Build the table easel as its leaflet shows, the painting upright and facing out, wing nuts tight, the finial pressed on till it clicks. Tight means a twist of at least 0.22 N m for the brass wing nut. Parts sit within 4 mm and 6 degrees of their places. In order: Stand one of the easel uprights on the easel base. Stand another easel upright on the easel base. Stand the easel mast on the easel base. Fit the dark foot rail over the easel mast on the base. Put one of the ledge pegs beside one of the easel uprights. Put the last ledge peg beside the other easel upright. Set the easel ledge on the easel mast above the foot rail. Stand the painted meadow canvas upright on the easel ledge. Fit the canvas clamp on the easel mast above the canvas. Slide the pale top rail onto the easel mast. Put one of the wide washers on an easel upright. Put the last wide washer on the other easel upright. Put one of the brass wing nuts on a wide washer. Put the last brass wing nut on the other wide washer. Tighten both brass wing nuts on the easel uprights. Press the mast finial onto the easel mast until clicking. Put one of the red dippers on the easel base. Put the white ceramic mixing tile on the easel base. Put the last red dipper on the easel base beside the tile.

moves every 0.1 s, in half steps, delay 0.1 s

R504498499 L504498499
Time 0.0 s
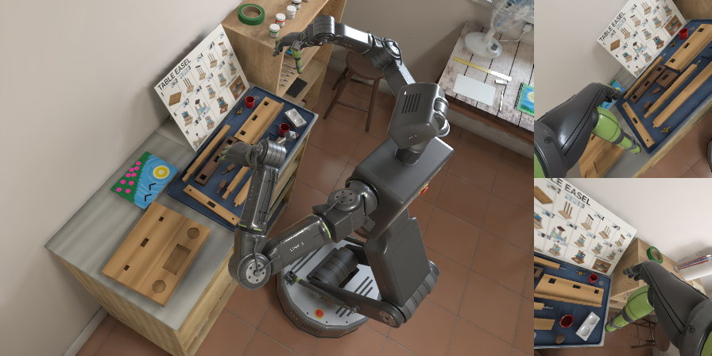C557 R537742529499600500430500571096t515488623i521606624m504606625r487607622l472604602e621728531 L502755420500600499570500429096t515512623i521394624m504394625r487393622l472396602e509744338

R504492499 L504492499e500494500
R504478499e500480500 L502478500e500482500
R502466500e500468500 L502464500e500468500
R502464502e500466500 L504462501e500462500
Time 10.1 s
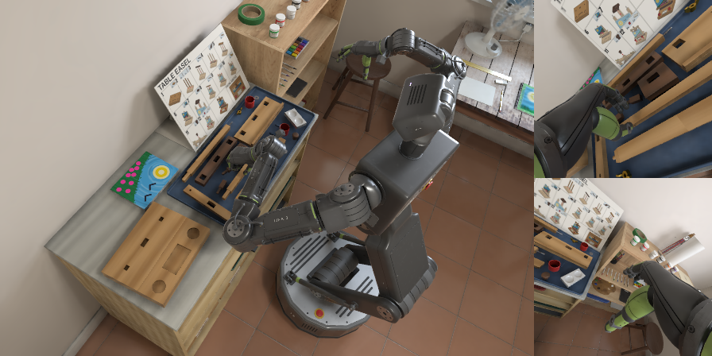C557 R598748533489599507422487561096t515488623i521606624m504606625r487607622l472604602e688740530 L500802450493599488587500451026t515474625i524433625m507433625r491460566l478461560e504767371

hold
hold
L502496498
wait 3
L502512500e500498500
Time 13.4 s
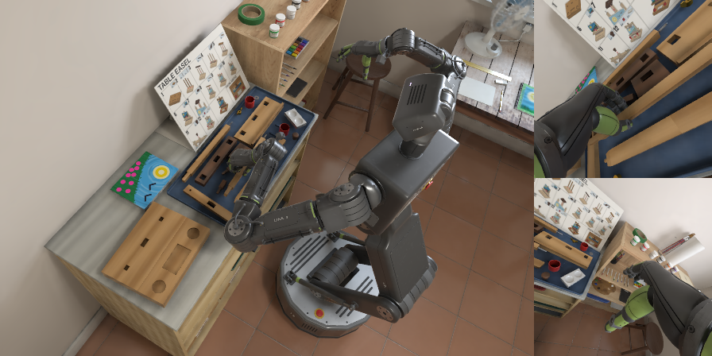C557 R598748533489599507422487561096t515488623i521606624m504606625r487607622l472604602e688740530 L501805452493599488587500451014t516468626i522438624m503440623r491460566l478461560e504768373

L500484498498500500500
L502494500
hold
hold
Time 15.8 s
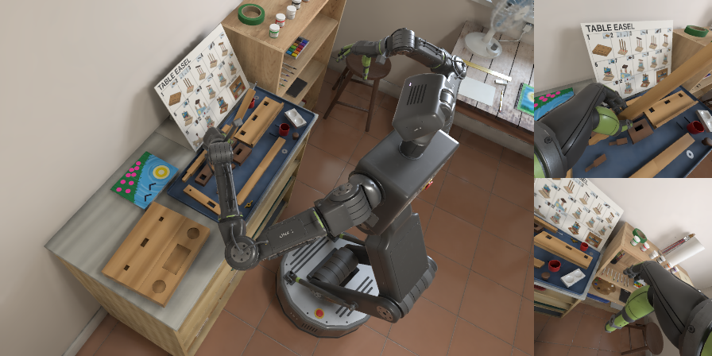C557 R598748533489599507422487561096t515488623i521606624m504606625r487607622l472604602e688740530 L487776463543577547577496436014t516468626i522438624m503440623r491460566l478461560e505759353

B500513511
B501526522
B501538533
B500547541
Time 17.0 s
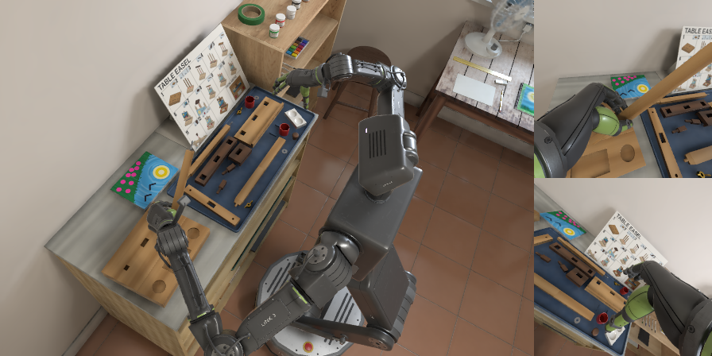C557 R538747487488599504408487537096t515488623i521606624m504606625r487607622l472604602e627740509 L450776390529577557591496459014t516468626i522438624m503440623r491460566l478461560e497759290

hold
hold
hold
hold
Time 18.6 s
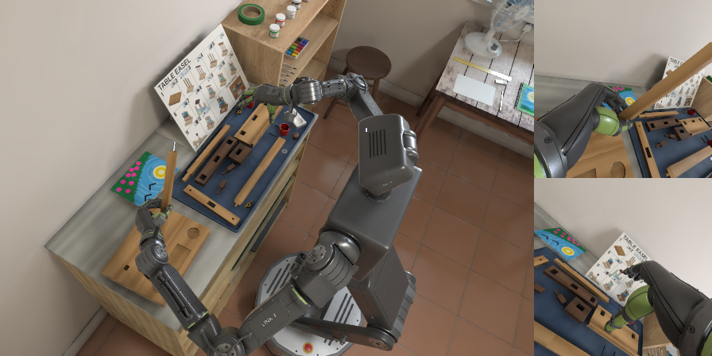C557 R507756475472595516411468532096t515488623i521606624m504606625r487607622l472604602e591753506 L443772394543546577587499451014t516468626i522438624m503440623r491460566l478461560e499770296

R421538452520490517500e440534472 L479492509530504486500
R425538451521488519500e450532470 L481492511530506486500
R427540451523484519500e458536469 L481492511529506488500
R427542451525482519500e459538467 L483496510527506488500
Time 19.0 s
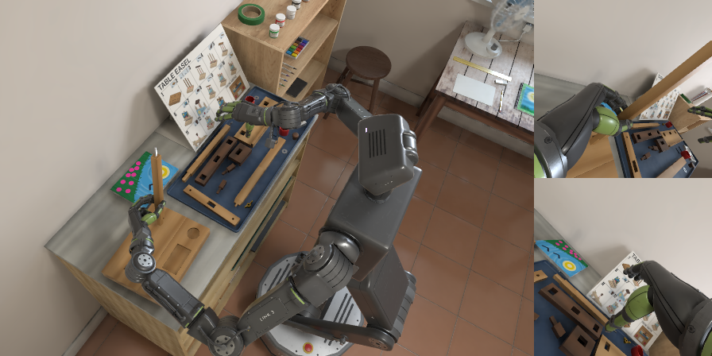C557 R488764465458587527414452518096t515488623i521606624m504606625r487607622l472604602e578760499 L438770396550522584586503448014t516468626i522438624m503440623r491460566l478461560e498777306

R429542453523480519500e465534466 L487502510523504491500
R429542451522478517500e467532466 L493514507515502494500
R427540453522476517500e467528466 L496524503508500497500
R428540455520476515500e470522468 L500524502
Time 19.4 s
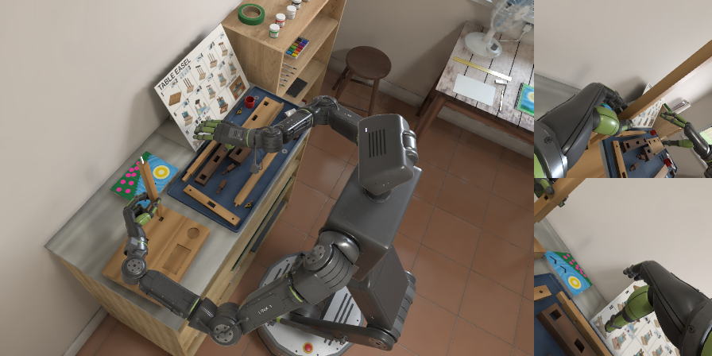C557 R471773453443575534420440495096t515488623i521606624m504606625r487607622l472604602e571767492 L435772398553506585584506447014t516468626i522438624m503440623r491460566l478461560e498782313

R426538457520474514500 L504516501
R424532462515472510500 L504506501
R425530466513472508500
R432522473509476507500
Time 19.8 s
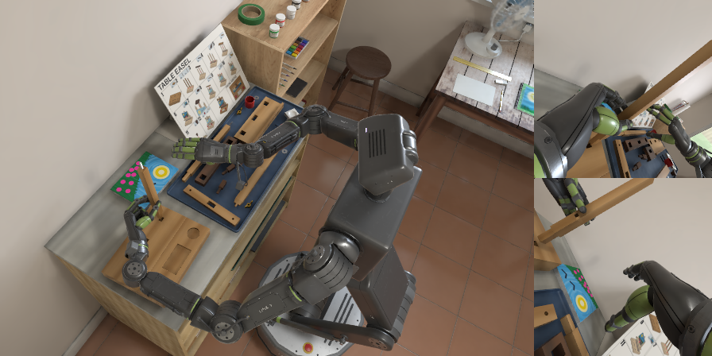C557 R453781443430564531429436471096t515488623i521606624m504606625r487607622l472604602e563770484 L435776398553505585585506447014t516468626i522438624m503440623r491460566l478461560e499783314

R443514479504480503500
R462506489502486502500
R477502495500492502500
R490498499
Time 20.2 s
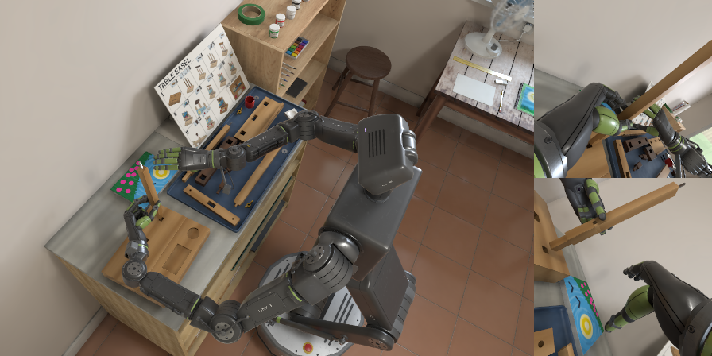C557 R441785438425562524435436459096t515488623i521606624m504606625r487607622l472604602e558769479 L435776398553506585585506447014t516468626i522438624m503440623r491460566l478461560e499783314

hold
R503496504
hold
R502498502500498500500
hold
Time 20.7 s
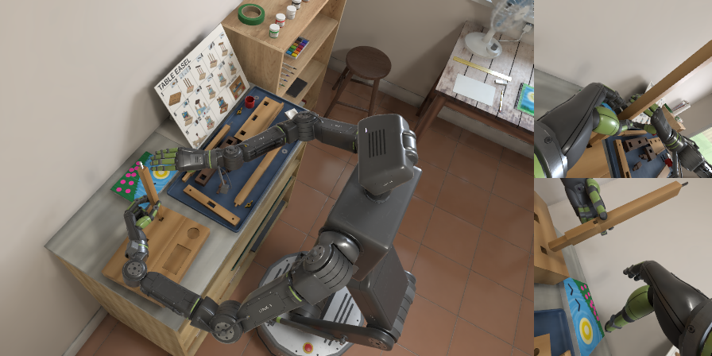C557 R440785438424561523435436459096t515488623i521606624m504606625r487607622l472604602e557769479 L435776398553506585585506447014t516468626i522438624m503440623r491460566l478461560e499783314

hold
R504498501
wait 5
L504496501
R504496501
hold
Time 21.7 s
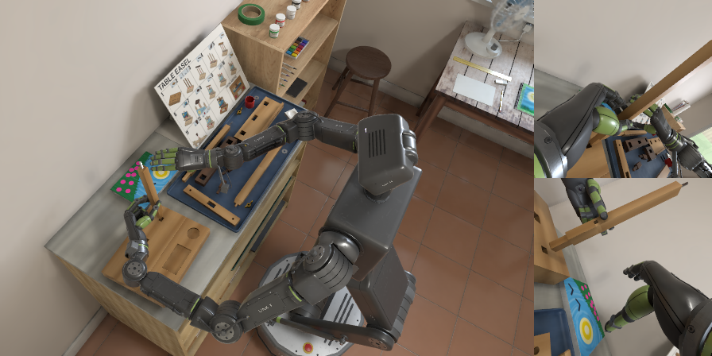C557 R440785438424562522436436458096t515488623i521606624m504606625r487607622l472604602e558769479 L435776398553506585585506447014t516468626i522438624m503440623r491460566l478461560e499783314

hold
hold
L504502501498502500500
L506508503496504503500
L505510505496502503500
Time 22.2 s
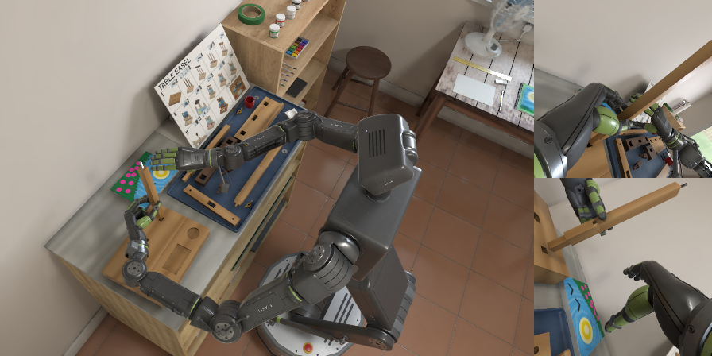C557 R441785438424562522436436458096t515488623i521606624m504606625r487607622l472604602e558769479 L435777398554507584584506446014t516468626i522438624m503440623r491460566l478461560e499783314

L504508503496502503500
L504510501
L504512501
L504508501
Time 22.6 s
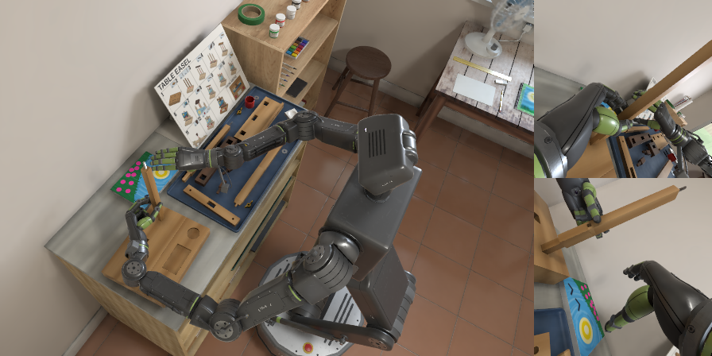C557 R441785438424562522436436458096t515488623i521606624m504606625r487607622l472604602e558769479 L435780398555509583583506445014t516468626i522438624m503440623r491460566l478461560e498783315

hold
hold
hold
L502508502
L502516502
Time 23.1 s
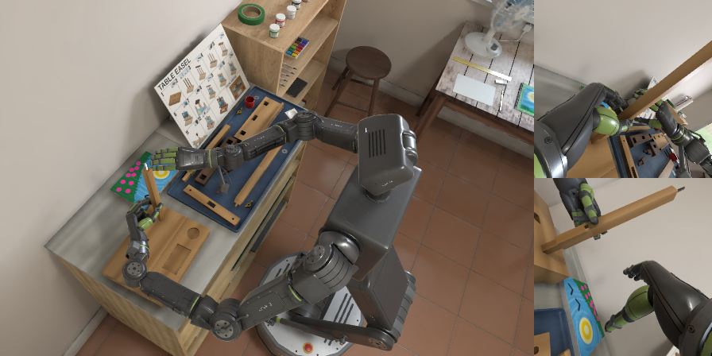C557 R441785438424562522436436458096t515488623i521606624m504606625r487607622l472604602e558769479 L435781399555509583583506445014t516468626i522439624m503440623r491460566l478461560e499783316

L504520499
L504520499
L504518499
L504516501
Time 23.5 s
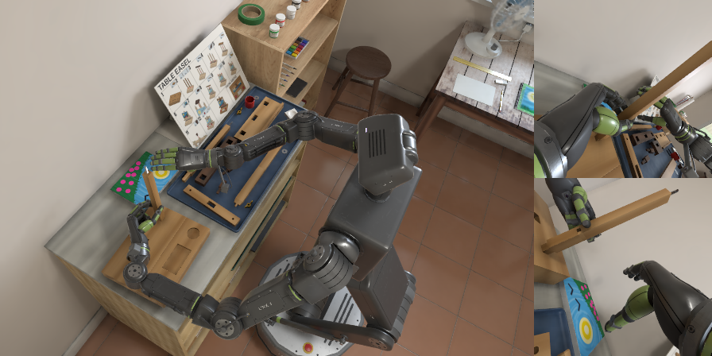C557 R441785438424562522436436458096t515488623i521606624m504606625r487607622l472604602e558769479 L435786399555509583583506445014t516468626i522439624m503440623r491460566l478461560e499785317

L502514502
L502508502
L502502500
hold
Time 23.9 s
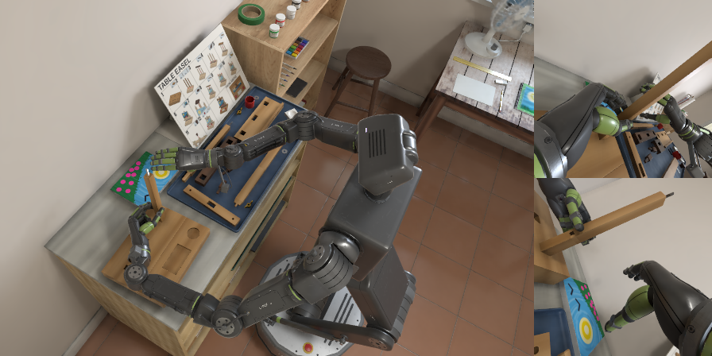C557 R441785438424561522436436458096t515488623i521606624m504606625r487607622l472604602e558769479 L436788399555509583583506445014t516468626i522439624m503440623r491460566l478461560e500785318

hold
L502500500t500480494i499509497m501508496
L502498500t500493498i500503499m500503499
L497496490t500501500i500499500m500499500
L489496481t500503500i500497500m499497500
L482494470t500504500i500495500m499495500
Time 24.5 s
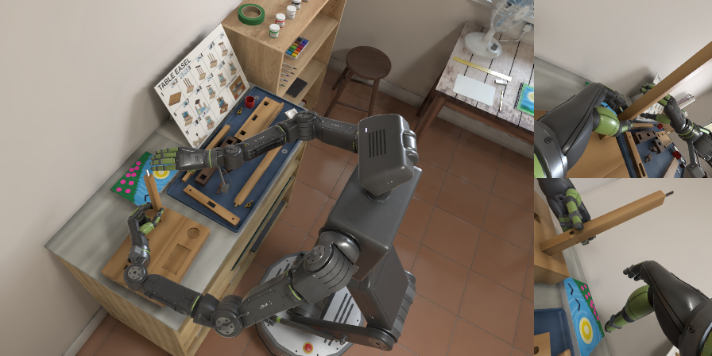C557 R441785438424562522436436458096t515488623i521606624m504606625r487607622l472604602e557769479 L435788397555509583583506445018t516471626i522437624m503439624r491460566l478461560e499785318

L477492463t499510498i501490501m501490501
L480492468t499507498i501494501m502494501
L487492479t499503499i501498501m503497501
L496494488i501501500
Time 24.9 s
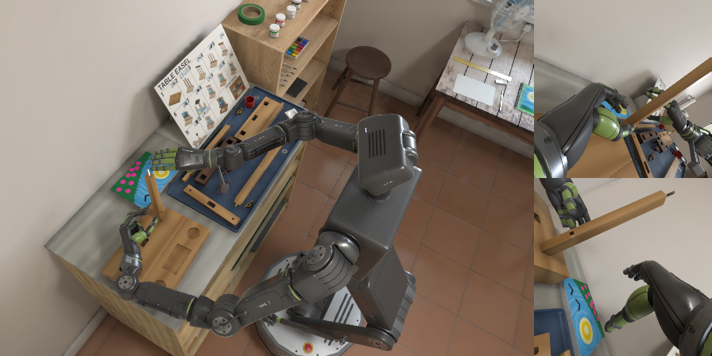C557 R440785438424562522436436458096t515488623i521606624m504606625r487607622l472604602e558769479 L430787390555509583583506445034t516479625i523429625m504430624r491460566l478461560e496781318

Lt500498500
hold
Lm500499500
hold
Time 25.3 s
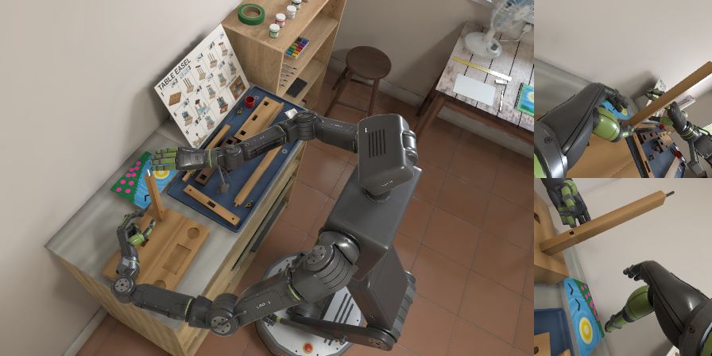C557 R441785438424562522436436458096t515488623i521606624m504606625r487607622l472604602e558769479 L429787389555509583583506445032t516477625i523430625m506430625r491460566l478461560e496781318

hold
R518488518498502498500e509486519 L513494490490498501500t499497500i500501501m500501501
R535478540496504497500e521476540 L523488479480498505500t500495499i500501500m500501500
R550472556495506495500e535470552 L535486473473498506500t501484496i499507498m500507498r500500498l501499498e517482427
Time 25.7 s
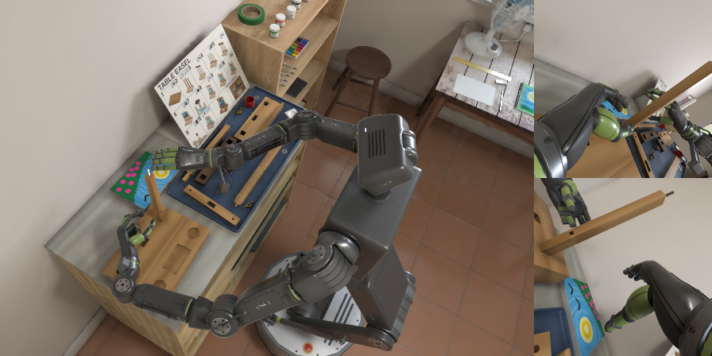C557 R443783441425563522434436460096t515488623i521606624m504606625r487607622l472604602e560766484 L430787388554513583584503445030t515475625i523431626m506430625r491460566l478461560e498781312

R557468563493508493500e544468555 L543488476469498506500t500495499i500504499m500503499r499500500l500499500
R559466569493508493500e552466556 L550492483465498507500t501489497i500506499m500506498r499500498l500499498
R559468569493508493500e556458555 L556498495464500505500t499508502i501497501m500498501r500500501l500500501
R562466573491508491500e559458551 L560502508464502505500
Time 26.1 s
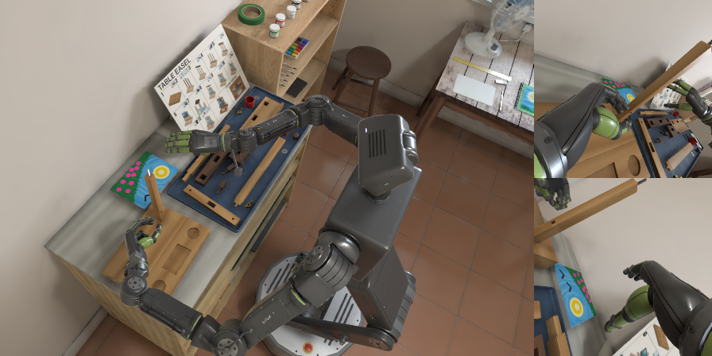C557 R455777455430567523429438467096t515488623i521606624m504606625r487607622l472604602e572759496 L440786383552536578584493447013t516464622i523437624m506436623r490460565l478460558e502774295

R562466573491508491500e563458546 L563504520464504505500
R562466573493508491500 L567508536465506507500
R562466571493508491500 L569512547465508507500
R562466571491508493500 L568514560465508507500
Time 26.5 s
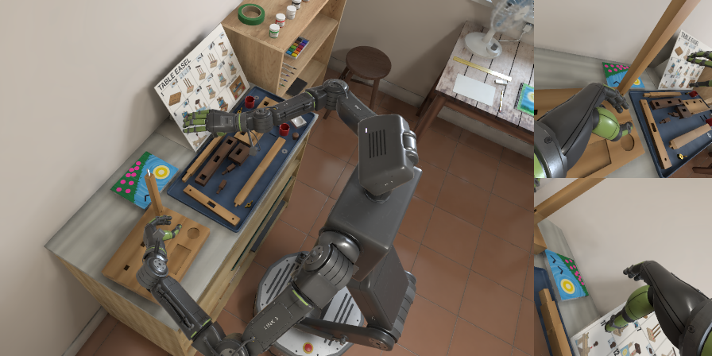C557 R468770471436573523424441475096t515488623i521606624m504606625r487607622l472604602e586749506 L454789389553558563583482447026t515474624i524433625m506432625r490460566l479461560e501767291

R560466571491506493500 L566516572467508508500
R560466571493506491500 L561516583467510512500
R562466571493508491500 L554518590468510516500
R559468567493508493500e564454510 L545516595470510518500
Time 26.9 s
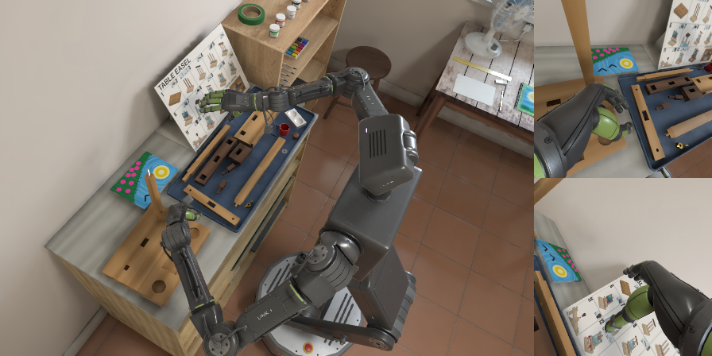C557 R482763487442578522419444483096t515488623i521606624m504606625r487607622l472604602e602740511 L467794405551575542581474448026t515474624i524432625m506432625r490460566l479461560e493768306

R557468565493508493500e561458506 L540514602472510520500
R550472556493506493500 L527512601475508523500
R540476545495504495500 L519512600475508525500
R528482533497504496500 L509510598477506527500
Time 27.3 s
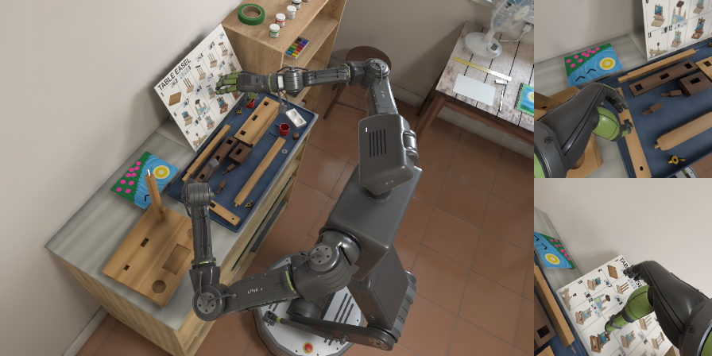C557 R493757501447582520415447490096t515488623i521606624m504606625r487607622l472604602e614733511 L474799427541589521581475448026t515474624i524432625m506432625r490460566l479461560e486769334

R519486520498504498500 L500506595480504529500
L494504590480504531500
R504496497 L487502586480502533500e515462615
L480500581482500533500e522458606
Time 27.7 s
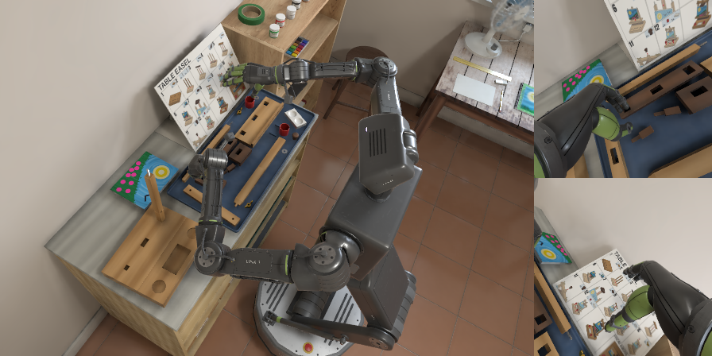C557 R497755505448583520415448493096t515488623i521606624m504606625r487607622l472604602e617733511 L472801447521598503584483448026t515474624i524432625m506432625r490460566l479461560e487762360

L475498574486500530500
L478496561487500526500
R499496496 L480496547491498523500
L484498530494498517500
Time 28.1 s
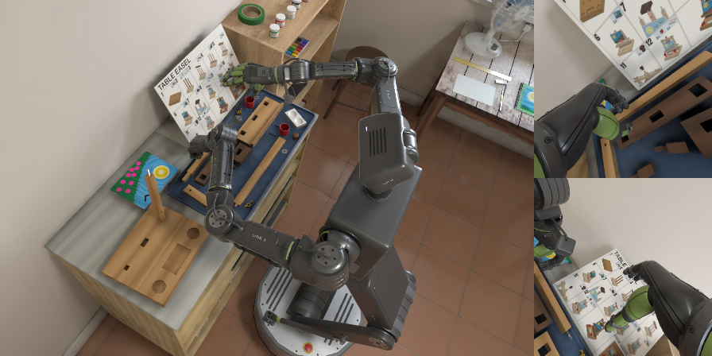C557 R497755505448583520415448493096t515488623i521606624m504606625r487607622l472604602e617733511 L466800463500600490586495450026t515474624i524432625m506432625r490460566l479461560e494755379

L488498518497500510500e516482532
L495498507
hold
hold
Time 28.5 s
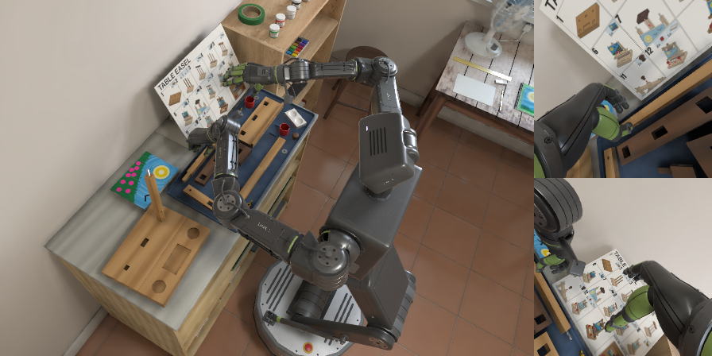C557 R497755505448583520415448493096t515488623i521606624m504606625r487607622l472604602e617732511 L463800467493599488587500450026t515474624i524432625m506432625r490460566l479461560e496753383

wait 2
R502498498
hold
R499498494 L499498494
R499498494
L499498494
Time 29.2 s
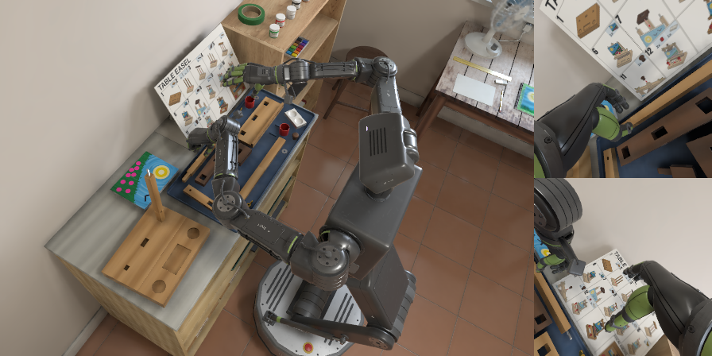C557 R496755504448583520415448493096t515488623i521606624m504606625r487607622l472604602e617733511 L463801466493599488587500450026t515474624i524432625m506432625r490460566l479461560e495753382

hold
hold
L502512502498498500500e508494511
L501526504e510494517
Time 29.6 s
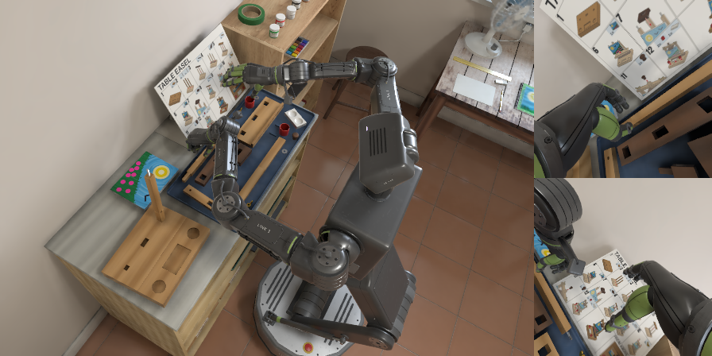C557 R496755504448583520415448493096t515488623i521606624m504606625r487607622l472604602e617733511 L463801466493599488587500450026t515474624i524432625m506432625r490460566l479461560e496753383

L501528506e512500517
L501524504500498500500
L502520502
L502514500
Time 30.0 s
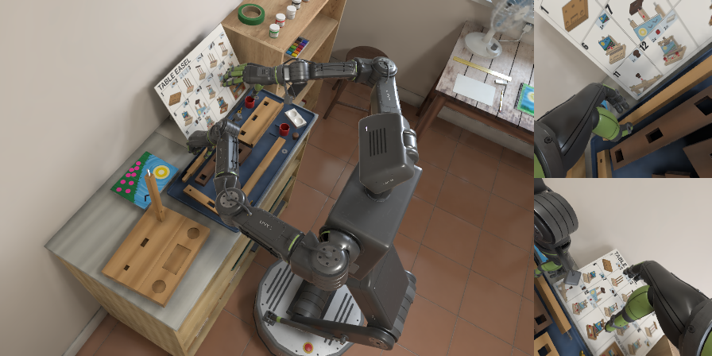C557 R496755505448583520415448493096t515488623i521606624m504606625r487607622l472604602e617733511 L463807468494599487587499452026t515474624i524432625m506432625r490460566l479461560e498754385

hold
hold
hold
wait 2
L500506498
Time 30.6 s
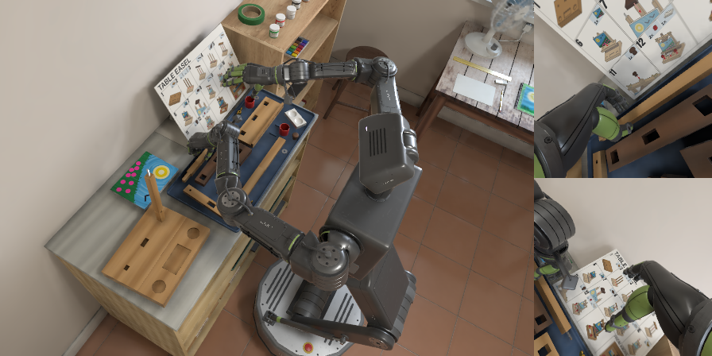C557 R496755504448583520415448493096t515488623i521606624m504606625r487607622l472604602e617733511 L463809468494599487587499452026t515474624i524432625m506432625r490460566l479461560e498754386

L502514498
L506512497
L505506495
L507504493
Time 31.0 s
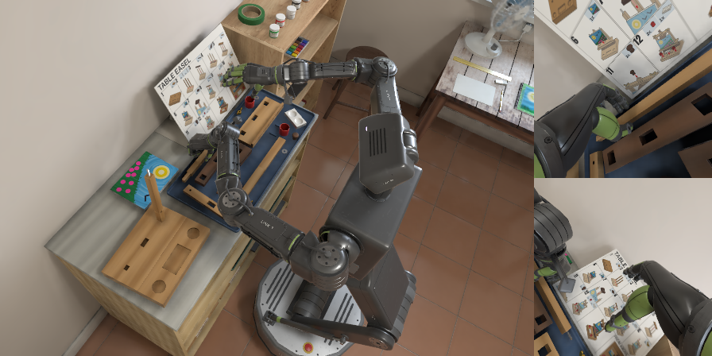C557 R496755504448583520415448493096t515488623i521606624m504606625r487607622l472604602e617733511 L464811468493599487587499452026t515474624i524432625m506432625r490460566l479461560e499756386

L507504493
L505504495
L501506496
hold
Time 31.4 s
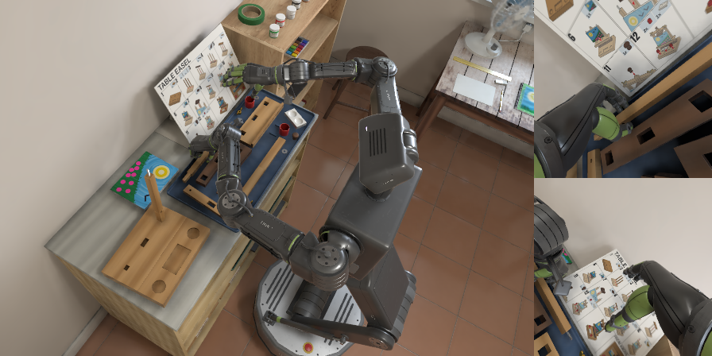C557 R496755504448583520415448493096t515488623i521606624m504606625r487607622l472604602e617733511 L465813468494599487587499452026t515474624i524432625m506432625r490460566l479461560e499757385

hold
hold
Lt502486499i498506500m498506501
Lt502483498i498511497m498511496
